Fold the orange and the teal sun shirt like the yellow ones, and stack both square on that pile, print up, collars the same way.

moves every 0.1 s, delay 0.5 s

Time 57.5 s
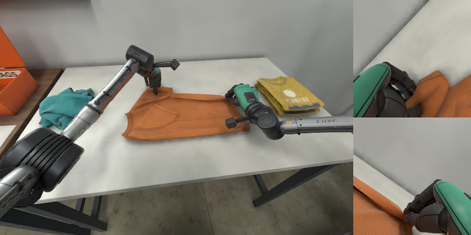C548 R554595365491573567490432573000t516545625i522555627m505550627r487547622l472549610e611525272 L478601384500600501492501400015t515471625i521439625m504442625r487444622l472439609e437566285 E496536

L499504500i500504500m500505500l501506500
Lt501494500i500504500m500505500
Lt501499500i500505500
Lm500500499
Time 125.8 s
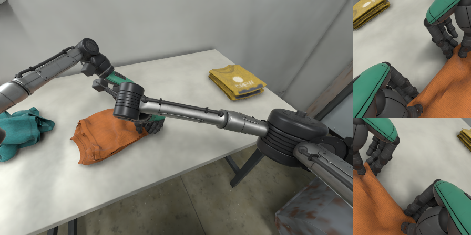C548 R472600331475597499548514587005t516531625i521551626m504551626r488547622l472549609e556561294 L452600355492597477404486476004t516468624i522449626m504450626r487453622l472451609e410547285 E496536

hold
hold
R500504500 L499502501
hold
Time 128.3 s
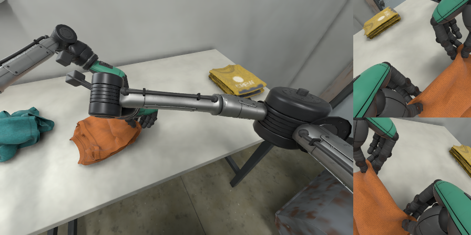C548 R469587327483598507546502589003t516534624i523552626m504552626r488547622l472549609e550546299 L448587353503598482404498472003t517467625i525450626m503450626r487453622l472451609e399546278 E496536

R498483496503500497500e492474499 L494482498502499495500
R497483496503500497500e493473498 L494482498502499496500
R497483495504500497500e493473497 L495482497502499496500
R498483495504499497500e493474496 L495482498502499496500
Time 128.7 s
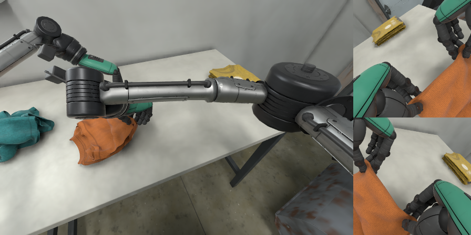C548 R467580325488598513546494589003t516534624i523552626m504552626r488547622l472549609e546535300 L446580351510598485405505471002t517467624i526449626m503450626r487453622l472451609e395545275 E496536

R498483496503499498500e493474495 L495483498502499496500
R499490497501500499500 L497490499
R500497499500500499500 L498496500500500499500
hold
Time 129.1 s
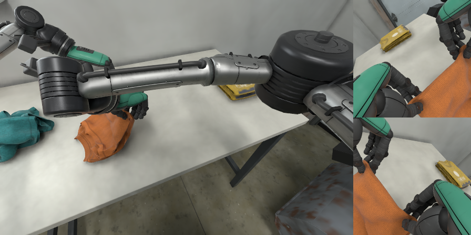C548 R466572324492598518546488588003t517535624i523552626m504552626r488547622l472549609e542524299 L444572350516598488406512469003t517467624i526449626m505450626r487453622l472451609e392543272 E496536

hold
hold
hold
hold
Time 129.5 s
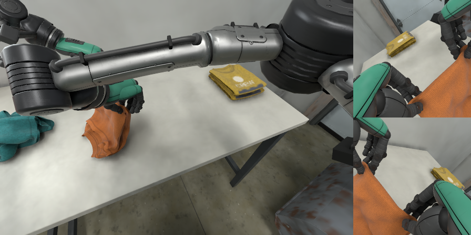C548 R465566323494597522546483587003t517535624i523552626m504552626r488547622l472549609e541517298 L443567349521597491407517469003t518467624i526449626m505450626r487453622l472451609e391543271 E496536

L500499501
hold
R501498499500499500500 L500496500500499499500
R501491500501498499500e501486497 L499489500501498498500
R502484501503497498500e502478495 L498483500502497497500
R502481501503496498500e505482496 L498481499502497497500
R502481501503496498500e504484496 L498481499502497497500
R502482502503497498500e504482494 L499481499502496497500
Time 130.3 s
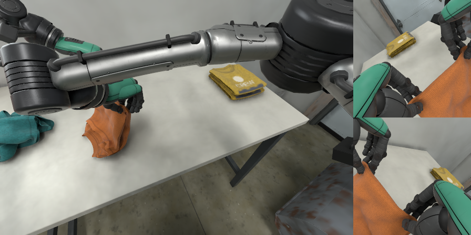C548 R465566323494597522545483587003t517535624i523552626m504552626r488547622l472549609e541517298 L443567349521597490407517468003t518467624i526449626m505450626r487453622l472451609e391543271 E496536

R502482502503497499500e505479493 L499480499502496497500
R502481501503496498500e505483494 L499480499502496497500
R503481502503495498500e507488496 L500481500502496497500
R507483506503494499500 L502483501503494497500
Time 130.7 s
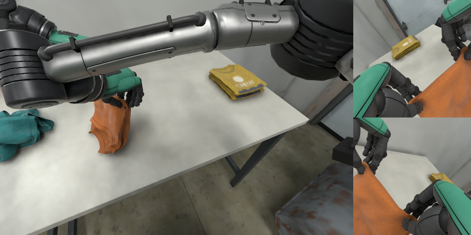C548 R466560324496597526541478589003t517535624i523552626m504552626r488547622l472549609e542508296 L442560349525596493409522465002t517467624i526449626m505450626r487453622l472451609e389541269 E496536

R510484510503493499500 L504483503503492497500
R511485512503493499500 L505484504502492497500
R511484512504493499500 L505484504502492497500
R511485511504492499500 L505485504503491497500
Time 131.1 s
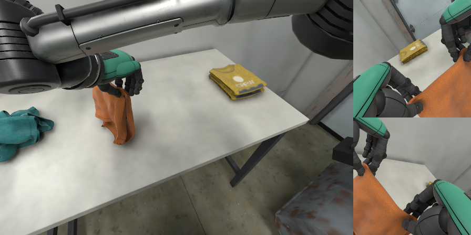C548 R466552325497595530536473589002t517535624i523552626m504552626r488547622l472549609e544501293 L442552349530595498412527460002t517467624i526449626m505450626r487453622l472451609e387540267 E496536

R511485511504492499500 L505485504503491497500
R511484511504493499500 L505484503503492497500
R511484512503493499500 L505484503503492497500
R511485512503492499500 L505485503502491497500e496494495
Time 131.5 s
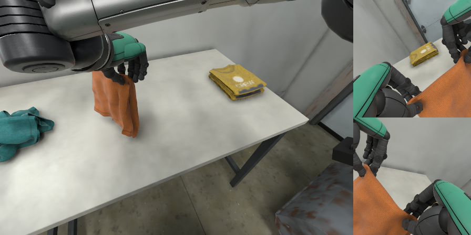C548 R470546329496594534527468591002t517535624i523552626m504552626r488547622l472549609e552499293 L444545350534594504418532452002t517467624i526449626m505449627r487453622l472451609e385539265 E496536

R512487512504492499500 L506487504502491497500e496494495
R513491513504492499500 L509491504503491498500
R514495515503492500500 L512496504503490499500
R514497516502491500500 L512497505503490499500
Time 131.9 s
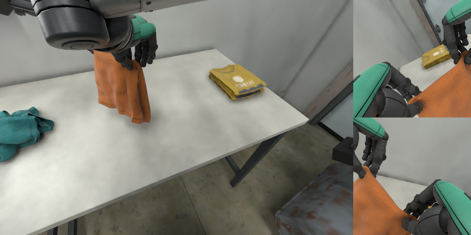C548 R475539335493592539516463591002t517535624i523552626m504552626r488547622l472549609e561498292 L447538352537592513426537444002t517467624i526449626m505449627r487453622l472451609e384538263 E496536

R515498516502491500500 L512498505502490499500
R515498516503491501500 L512497505502490499500
R514497516503491501500 L513497504503490499500
R514497516503491500500 L513498504503490499500
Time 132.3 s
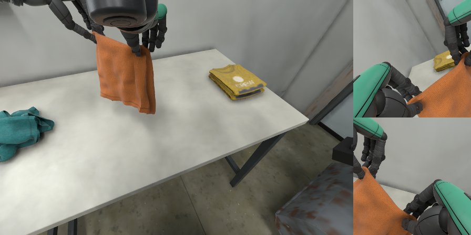C548 R480534340490590542504458591002t517535624i523552626m504552626r488547622l472549609e571498290 L450534354537590521436542435002t516467624i526449626m505449627r487453622l472451609e382536262 E496536

R514497516502491500500 L512497505502490500500
R515497516502491500500 L512497505502490500500
R515497517503491501500 L513497505502489499500
R515497517503491501500 L513498504503489499500
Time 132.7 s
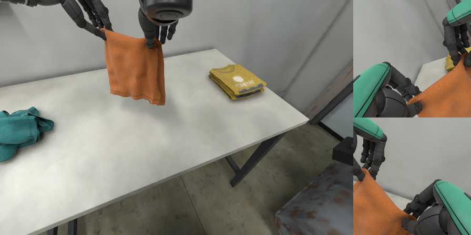C548 R486533348484589543492455589002t518535624i523552626m504552626r488547622l472549609e582503288 L455533357535589530447545428002t516467624i526449626m505449627r487453622l472451609e382534262 E496536

R514497516503491500500 L512497504503490499500
R514497516503491500500 L512497505502490500500
R514497516502491500500e511503493 L513498505502490500500
R514498516502491500500 L513498505503490499500
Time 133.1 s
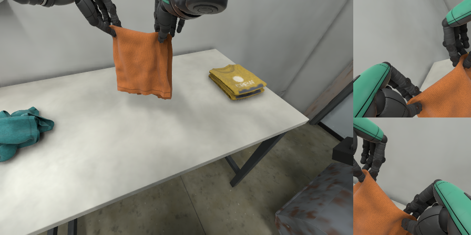C548 R492532355479587544480452586002t518535624i523552626m504552626r488547622l472549609e590507286 L460532359530588537459548422002t515467624i526449626m505449627r487453622l472451609e384533264 E496536

R514497516502491501500 L512497505503490499500
R513498516502491501500 L513498504502490500500
R512499516502491501500 L514498504502490500500
R512499515502491501500 L514498504502491500500e514496513
